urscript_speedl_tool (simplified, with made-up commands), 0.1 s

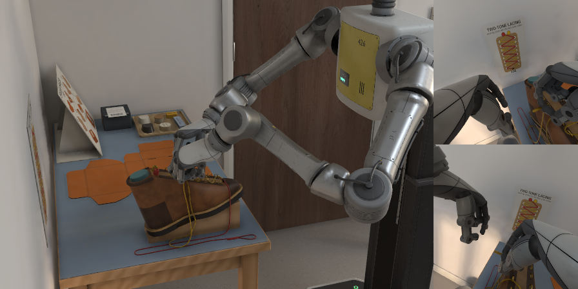R -94 695 1376, -14 89 -43, -91 -29 -29, 0, tips 19 44 123, 20 57 124, 7 47 73, -11 45 65. L -89 685 1293, -15 93 33, 96 5 28, 4, tips 17 -36 122, 19 -65 124, 7 -47 80, -11 -44 71. Base. Camera 935, -1 41 91, 100 2 0

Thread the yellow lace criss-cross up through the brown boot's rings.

right: speedl(in_tool([-0.026, -0.003, 0.012, 0.00, 0.00, 0.00]), a=5)
right: rq_move(255)
right: set_thumb([0.000, 0.000, 0.000])
right: set_index([0.000, 0.000, 0.000])
right: set_middle([0.000, 0.000, 0.000])
right: set_ring([0.000, 0.000, 0.000])
left: speedl(in_tool([0.000, 0.000, 0.000, 0.00, 0.00, 0.00]), a=5)
left: rq_move(244)
left: set_thumb([0.000, 0.000, 0.000])
left: set_index([0.000, 0.000, 0.000])
left: set_middle([0.000, 0.000, 0.000])
left: set_ring([0.000, 0.000, 0.000])
set_base([0.000, 0.000, 0.00])
